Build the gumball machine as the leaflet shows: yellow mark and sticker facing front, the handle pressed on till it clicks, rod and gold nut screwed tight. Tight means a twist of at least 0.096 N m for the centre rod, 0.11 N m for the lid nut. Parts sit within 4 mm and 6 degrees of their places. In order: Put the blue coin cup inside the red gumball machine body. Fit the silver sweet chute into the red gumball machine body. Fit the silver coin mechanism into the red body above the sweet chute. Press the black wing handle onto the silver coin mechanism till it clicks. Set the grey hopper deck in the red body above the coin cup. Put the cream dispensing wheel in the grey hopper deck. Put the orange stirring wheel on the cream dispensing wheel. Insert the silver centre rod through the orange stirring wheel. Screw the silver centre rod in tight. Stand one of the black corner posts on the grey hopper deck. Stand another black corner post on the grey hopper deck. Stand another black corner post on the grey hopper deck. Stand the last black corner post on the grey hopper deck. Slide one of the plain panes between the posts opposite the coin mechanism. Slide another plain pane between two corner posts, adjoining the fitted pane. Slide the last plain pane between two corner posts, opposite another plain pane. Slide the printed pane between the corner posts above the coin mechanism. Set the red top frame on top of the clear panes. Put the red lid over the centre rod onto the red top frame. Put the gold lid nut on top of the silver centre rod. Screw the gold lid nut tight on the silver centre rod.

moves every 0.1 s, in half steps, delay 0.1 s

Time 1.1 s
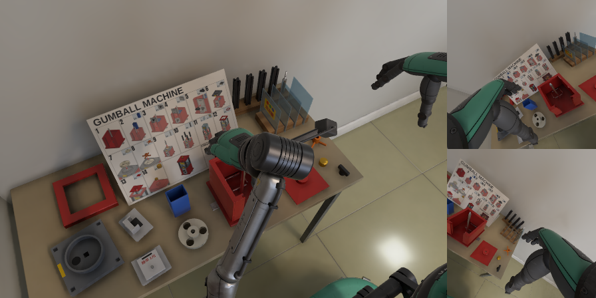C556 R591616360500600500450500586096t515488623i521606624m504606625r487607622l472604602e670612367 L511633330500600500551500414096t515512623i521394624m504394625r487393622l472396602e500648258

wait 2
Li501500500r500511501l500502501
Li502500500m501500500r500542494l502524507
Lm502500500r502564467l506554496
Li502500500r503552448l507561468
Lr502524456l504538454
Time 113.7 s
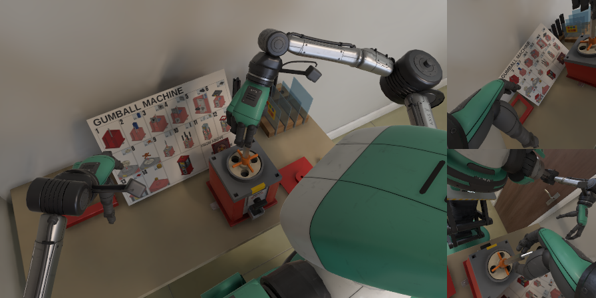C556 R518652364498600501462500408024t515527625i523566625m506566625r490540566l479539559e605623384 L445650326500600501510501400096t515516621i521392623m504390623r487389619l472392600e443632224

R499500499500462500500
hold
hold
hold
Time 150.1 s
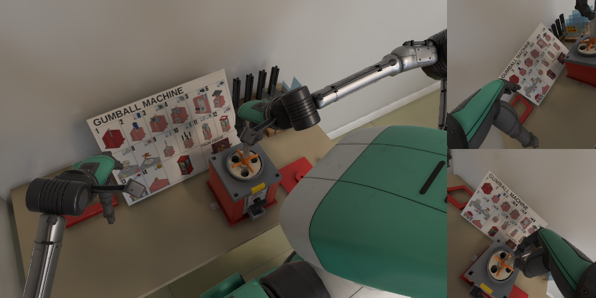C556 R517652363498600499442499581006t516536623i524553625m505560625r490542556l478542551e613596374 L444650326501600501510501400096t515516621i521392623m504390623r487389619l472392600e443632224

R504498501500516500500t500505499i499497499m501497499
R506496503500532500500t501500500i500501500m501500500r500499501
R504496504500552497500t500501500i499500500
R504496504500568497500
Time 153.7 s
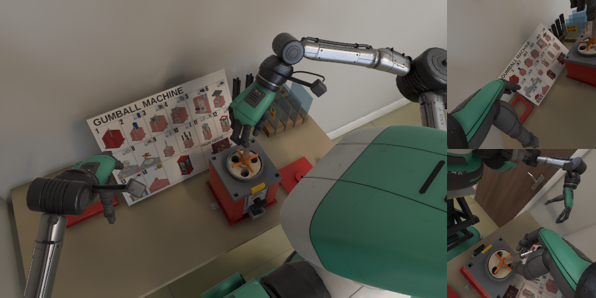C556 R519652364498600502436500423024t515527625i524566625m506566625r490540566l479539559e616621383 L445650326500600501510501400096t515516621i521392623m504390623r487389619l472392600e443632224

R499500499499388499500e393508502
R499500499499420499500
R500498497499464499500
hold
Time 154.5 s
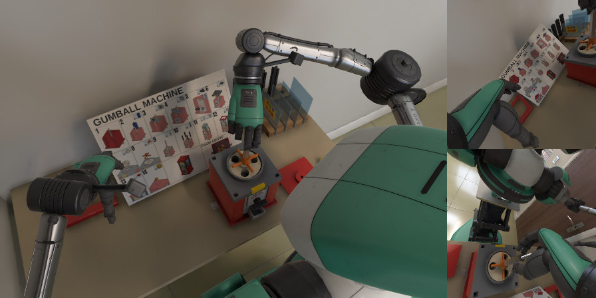C556 R519652364498600499497499400024t515527625i524566625m506566625r490540566l479539559e596623383 L445650326500600501510501400096t515516621i521392623m504390623r487389619l472392600e443632224

hold
R500500500500502500500t500505500i500496500m500496500
R499500501500506500500t500506500i500495500m500495500
R497500500499512499500t500506500i500495500m500495500
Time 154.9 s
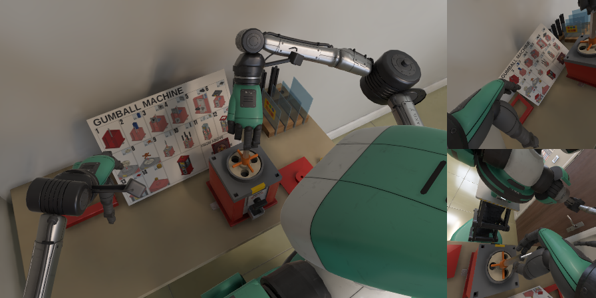C556 R518652364499600500496499400021t515529625i524564625m506564625r490540566l479539559e596623383 L445650326500600501510501400096t515516621i521392623m504390623r487389619l472392600e443632224

R499500499499516499500t500505500i500495500m500495500
R501500499500522500500t500501500i500495500m500495500
R501500499500532500500i500495500m500495500
R500500500500548500500i500494500m500500499e547496502
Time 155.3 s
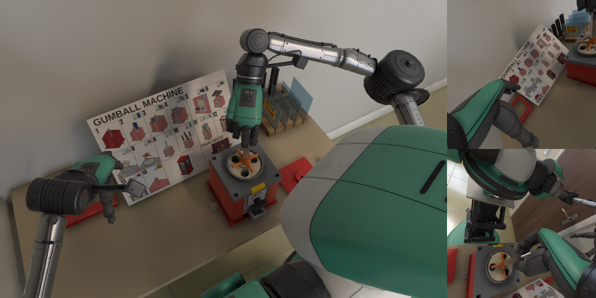C556 R518652364499600499483499402012t515532625i524558626m506559626r490540566l479539559e598623384 L445650326500600501510501400096t515516621i521392623m504390623r487389619l472392600e443632224

R501500501500570500500i500494500
R500500503501582501500t500503499m500498499e581484494
R501498501500574503500t501512497i499496498m500492498r500501498l500500499
R501498501500560503500t502520493i498493496m499488496r500500497l501500497
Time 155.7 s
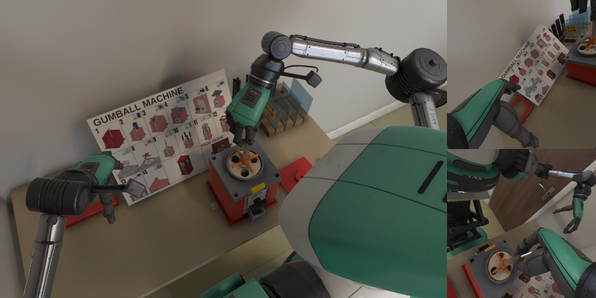C556 R518652364499600500438499421009t515533625i524553626m506561626r490540566l479539559e610622383 L445650326500600501510501400096t515516621i521392623m504390623r487389619l472392600e443632224

R500500503500554500500t503525491i497490495m499484493
R500500503500552500500r500500497
R499500501500552500500m499483492r500500497l501500498
R500500503500552500500r500500497l500500498e527480487
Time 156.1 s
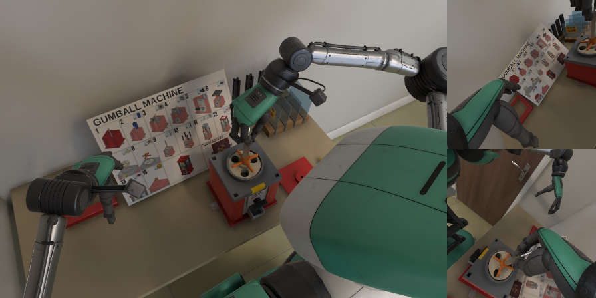C556 R518652364499600500413499451006t513536624i523552625m507561627r490540563l479539556e620619382 L445650326500600501510501400096t515516621i521392623m504390623r487389619l472392600e443632224

R500500503500552500500m499482492r500500497l500500498
R500500503500550500500t506523491r500500497l500500498
R500500503500550500500
R500500503500552500500t508522491i498494497m498481491r500501498l500501498e509468486
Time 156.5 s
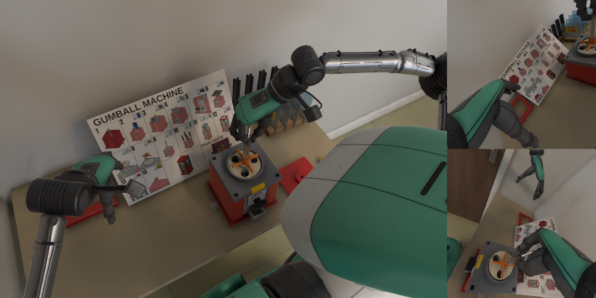C556 R518652363499600500401498485005t511536624i523550624m507562627r491540559l479539553e625616379 L445650326500600501510501400096t515516621i521392623m504390623r487389619l472392600e443632224

R499500504500552500500
R500500506501552499500t511523491i499496498m498480490
R501498507501552499500t506521492r499501499l500501499
R503498509501552499500
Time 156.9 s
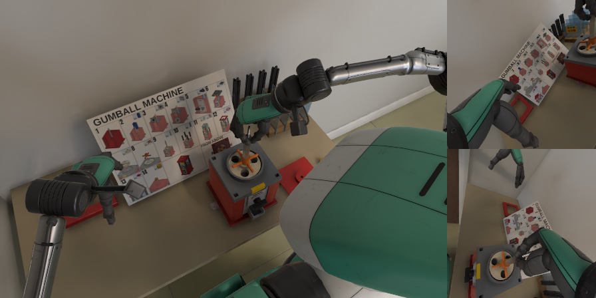C556 R518652363498600500402498521002t514538623i523548623m507562627r491541558l479540552e626610377 L445650326500600501510501400096t515516621i521392623m504390623r487389619l472392600e443632224

R503498509501552499500i499499499r499501499l500501499
R503498509501550499500
R503500503500492500500
R503500503t508520492i500499500r500502499
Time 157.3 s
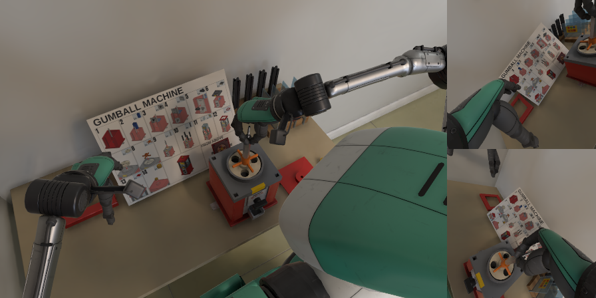C556 R518652362498600501414498550002t513538623i522548623m509563627r490542557l478541551e622604376 L444650326500600501510501400096t515516621i521392623m504390623r487389619l472392600e443632224

Rm496478488
Rm497479490
hold
Rt504515494i499500500m494482492
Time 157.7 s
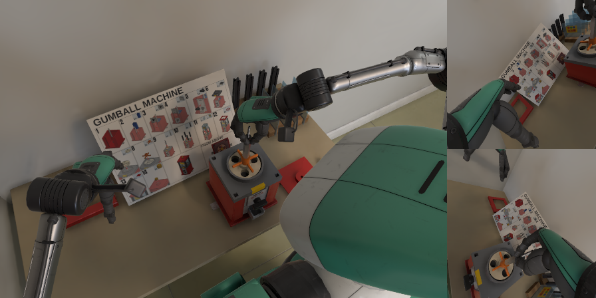C556 R518652363498600501408498539002t515538624i523548623m511562627r490543556l478541551e624607376 L445650326500600501510501400096t515516621i521392623m504390623r487389619l472392600e443632224

R503500506499496499500t501505498m498494498
R504500507500492497500t500499500i500501500m501500500
R503500509501488499500t500499500i501501500m503501500
R503500509500486500500t500498500i501502500m501501500
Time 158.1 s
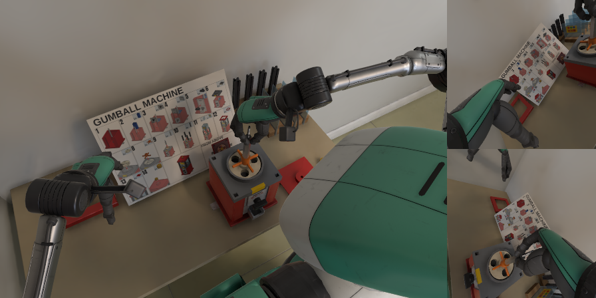C556 R518652363499600501406499535005t515537624i523549624m510564627r490543556l478541551e624607376 L445650326500600501510501400096t515516621i521392623m504390623r487389619l472392600e443632224

R501500507500480500500t500498500i500503500m501501499e508506500
R501500507500472500500t500494500i501509501m500504499r500499501l500499501
R500498506500456500500t500492500i500516501m499505498r500500503
R500498506499440499500i500516501m496504498r500499504l501498505
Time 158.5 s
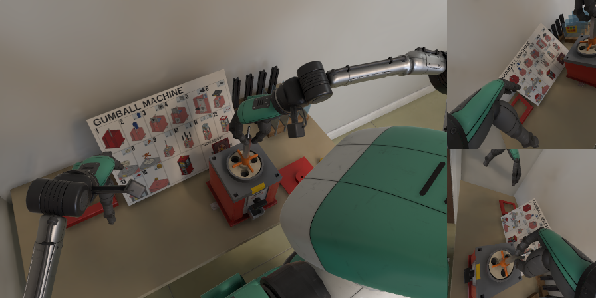C556 R518652363499600501402499519012t515533624i524553623m511568627r490543556l478541551e626609377 L445650326500600501510501400096t515516621i521392623m504390623r487389619l472392600e443632224

R499500507500424500500i500517501m496500499r500498507l501499504
R499502504500414500500t500498501i499507501m497497500e477534517
R500500500500410500500i499500501r500500503l500500504
R499498499500410500500i500496500r500500502
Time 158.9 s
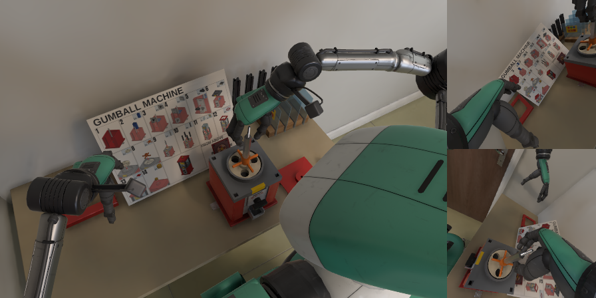C556 R518653364499600501407500464027t515527624i524571625m507568625r490541563l479540556e624616380 L445650326500600501510501400096t515516621i521392623m504390623r487389619l472392600e443632224

R500498500499410501500i500496500m499499500r500500502l500500503e436526518
R500498500499416501500
R500498500500446500500
R500500500500478500500r500499501
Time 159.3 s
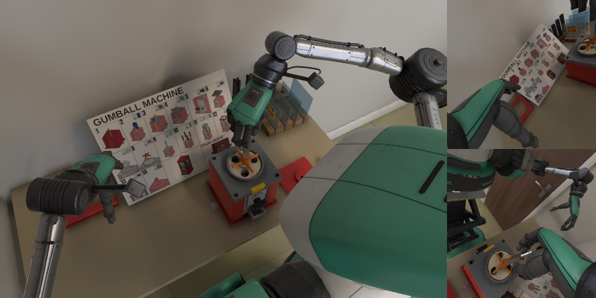C556 R518652364498600500444499417025t515527625i524566625m506567625r490541565l478539559e612621383 L445650326500600501510501400096t515516621i521392623m504390623r487389619l472392600e443632224

R501500499
R501500499
Rt500504500i500498500m500497500
R500500500500504497500t500506500i500496500m500495500
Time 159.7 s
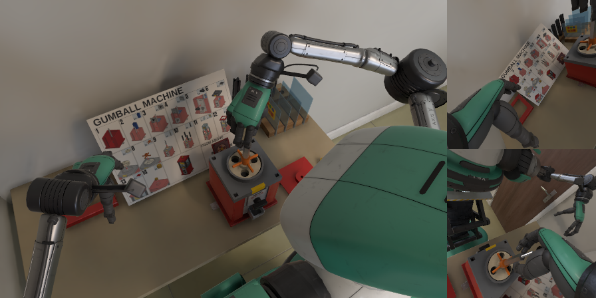C556 R518652364498600500447499415024t515527625i524566625m506567625r490540566l478539559e610622384 L445650326500600501510501400096t515516621i521392623m504390623r487389619l472392600e443632224

R499500499500510497500t500506500i500496500m500495500
R499500499500514500500t500506500i500496500m500495500
R500500500501520501500t500506500i500496500m500495500
R501500499500530500500t500501499i500496500m500495500e528488495
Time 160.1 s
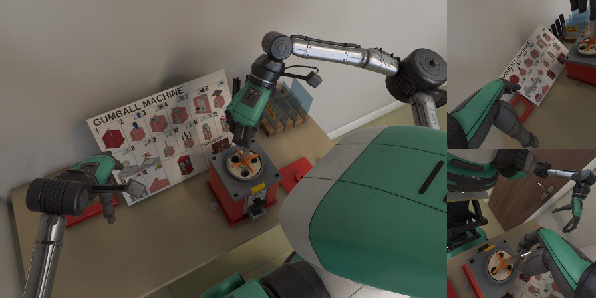C556 R518652364499600500441499419013t515533625i524562625m506561625r490540566l478540559e611622383 L445650326500600501510501400096t515516621i521392623m504390623r487389619l472392600e443632224

R501500499500544500500i500496500m500500499
R501500499500566500500i500495500m500500499
R501500501500582500500i500495500
R503498500499576501500i500495500e545470481
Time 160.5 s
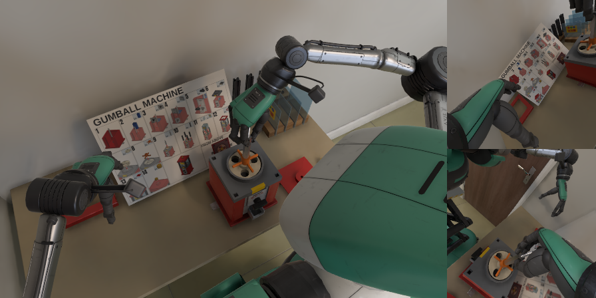C556 R518653364500600500415500447011t515533624i524556625m506562626r490540566l478540559e618619382 L445650326500600501510501400096t515516621i521392623m504390623r487389619l472392600e443632224

R503500500499562501500t501504499i499498499m500497499
R501500501500554500500t501513496i498495497m500492496r500501498l501500498
R501500501500550500500t502521492i498491495m499487494r500500497
R501498501501550501500t503522492i498490496m499486494r500500497l501500497
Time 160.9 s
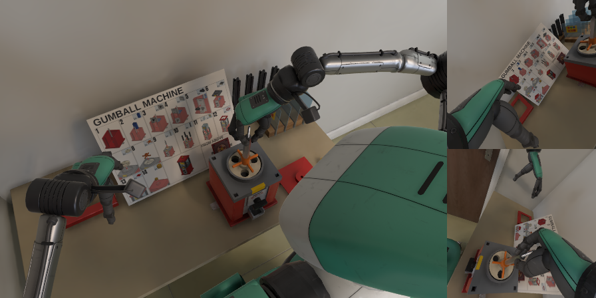C556 R518653363499600499401499489008t515535624i523554625m507563626r490540565l479540558e625614379 L445650326500600501510501400096t515516621i521392623m504390623r487389619l472392600e443632224

R501498504503550500500i498492497r500500497
R500498503501552499500r500500497l500500498
R501498504500552500500i498492497m499485494r500500497l500500498e492466489
R500498506500552500500m499484493r500500497l500501498
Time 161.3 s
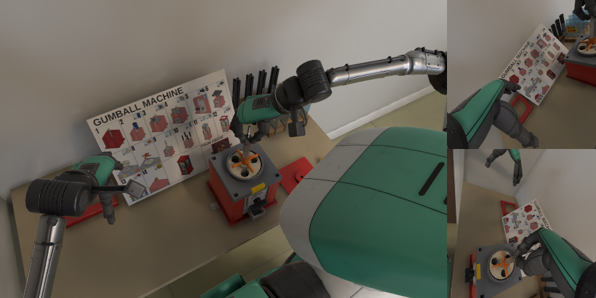C556 R518653363499600500403499525003t515539623i523551624m506563626r490540562l479540555e626609377 L445650326500600501510501400096t515516621i521392623m504390623r487389619l472392600e443632224

R501498507500550500500
R503498509501550499500t504519492m499483492r500501497l500501498
R504498507500550497500
R506498509500540497500
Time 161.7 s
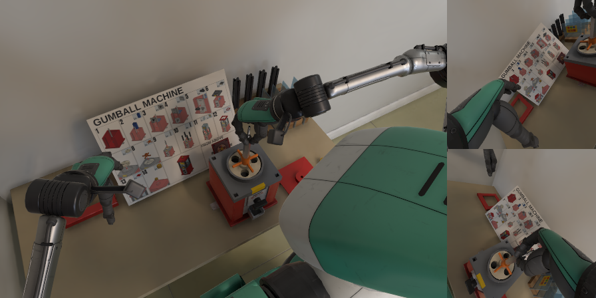C556 R518652362498600500418498557002t512539623i523549623m506563626r490540558l478541553e622603375 L444650326500600501510501400096t515516621i521392623m504390623r487389619l472392600e443632224

R503500503500490500500t508519492i499497499m499481492r500501498l500501498
hold
hold
Rt508520492m500481491r499502499
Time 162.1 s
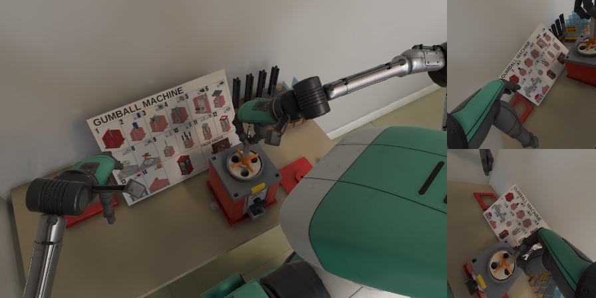C556 R518652362498600500417498556002t512539623i523549624m506564626r490541556l478542551e621603375 L445650326500600501510501400096t515516621i521392623m504390623r487389619l472392600e443632224

hold
R503500506t506514495i499498499m499486494r500501500
R506500509501496499500t502504499i500499500m499496499r500499500
R506498511501492499500t500499500i500501500m498501500
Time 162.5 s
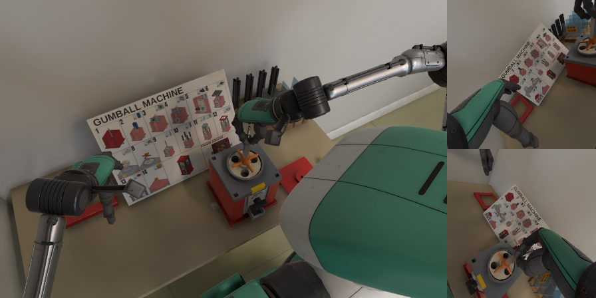C556 R518652363498600500417498556003t512539623i523549624m507564626r490543556l478542551e621603375 L445650326500600501510501400096t515516621i521392623m504390623r487389619l472392600e443632224

R506498514501490499500t500499500i500501500m499501500r500499500
R504500513501486499500t500498500i500502500m499502500
R504500513501480499500t500498500i500503500m500502500e514508500
R503500511500472500500t500493500i501509501m500505499r500499502l500499501e517512500
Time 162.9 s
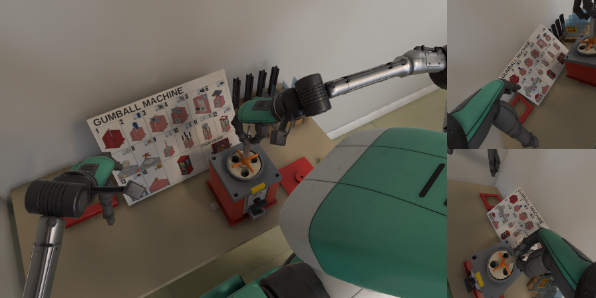C556 R518652363499600501412498548007t512536623i524550624m506566627r490542556l478542551e623604376 L445650325500600501510501400096t515516621i521392623m504390623r487389619l472392600e443632224

R503498511500456500500t501492501i499513501m500504499r500501504l500498504
R503498511499438499500t502493501i499517501m500501499r500499505l501498506
R500500511499418499500i500519502m501497500l500500504
R496498513500404500500i499519502m501497500r500497504l500500502
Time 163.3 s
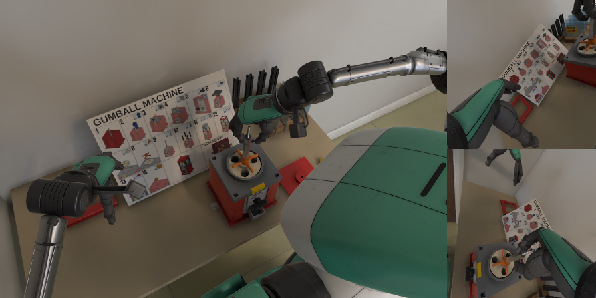C556 R519652363500600501401499514021t514529624i523560623m506569626r490541560l478540555e626609376 L445650326500600501510501400096t515516621i521392623m504390623r487389619l472392600e443632224

R496500507499396501500t501499500i499511501l500500502e473542521
R499500501499400501500i500497500r500500502e459534521
R500498497500434503500i501492500r500500502
R500498497499472501500l500500502
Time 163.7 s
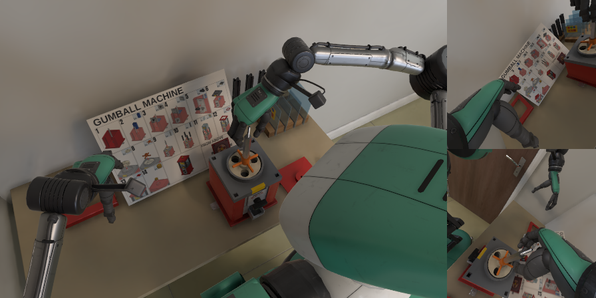C556 R518653365499600501415499447027t515528624i523572625m507567626r490539564l478540558e621617381 L445650326500600501510501400096t515516621i521392623m504390623r487389619l472392600e443632224

Rr500500502
R500500500r500501501l501500501
R500500500500502500500t500502500i500498500m500496499r500501501l501499501
R497500497500506500500t500504500i500496500m500494499
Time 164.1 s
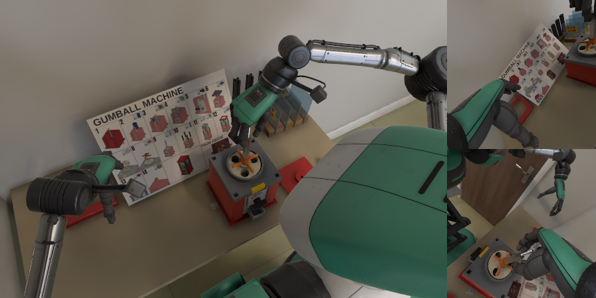C556 R518652365498600500418499443025t515527624i524567625m507567626r490539566l479540559e619619381 L445650326500600501510501400096t515516621i521392623m504390623r487389619l472392600e443632224

R499500496500508500500i500496500m500494500
R499500496499514499500t500504500i500496500m500495500
R501500499499520499500t500504500i500496500m499500500
R500500500500530500500t500504500i500496500
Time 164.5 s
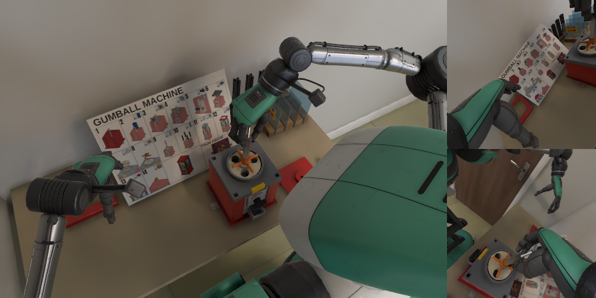C556 R518652364499600500414499449015t515532624i524562625m507561626r490540566l479539560e620618381 L445650326500600501510501400096t515516621i521392623m504390623r487389619l472392600e443632224

R503500500500544500500t500504500i500495500m500501500
R501500499500566500500t500499500i500495500e533466482
R501500499500582500500i500495500
R501498499501576501500i499494500
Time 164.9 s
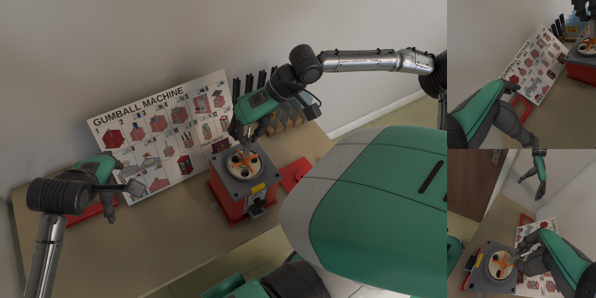C556 R518653364499600500401499485012t514534624i524558626m506563626r490540566l479539560e624615379 L445650326500600501510501400096t515516621i521392623m504390623r487389619l472392600e443632224

R501500501501560501500i499493499
R500500503500550500500t501506498i499496498m500496498l500500499
R501500504500548500500t502515495i498493496m499492496r500501498l500500498
R503500503500548500500t503523492i497489495m499488495r500500497l501500497e485468490
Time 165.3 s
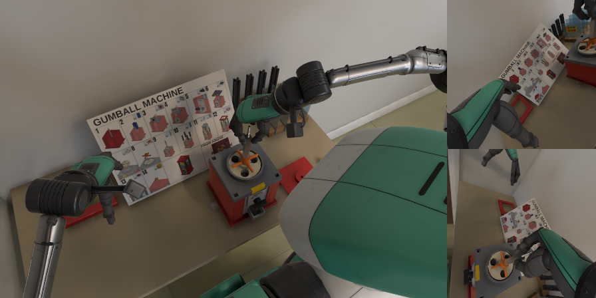C556 R518652363498600501404498528009t515535624i525555626m507562625r490540566l479539559e626608376 L445650326500600501510501400096t515516621i521392623m504390623r487389619l472392600e443632224

R503498503500548500500t502522492i496488495m499488495
R503498506499548499500t503520492m499487495r500500497l501501497
R503498506499548499500r500500497
R504498507500548497500m499486494l500500498
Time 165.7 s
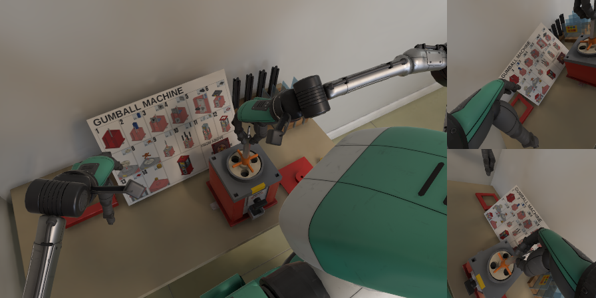C556 R517652363498600500418498558005t512538623i523553625m506563626r491540562l479539556e622602375 L444650326500600501510501400096t515516621i521392623m504390623r487389619l472392600e443632224

R506498509501548499500t507520492i498491496r500500497l500500498
R507498507500538500500e473474490
R507498507499526499500m500485493r500500497l500501498e483480491
R503500503500500500500
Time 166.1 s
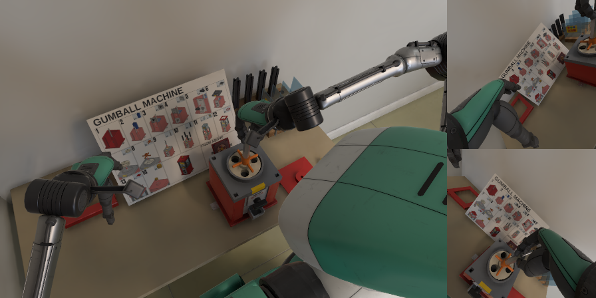C556 R517652363498600501438498578004t511538623i523552624m505563626r491540559l479540554e615596373 L444650326500600501510501400096t515516621i521392623m504390623r487389619l472392600e443632224

hold
Rt510520492r499501499l500501499
hold
hold
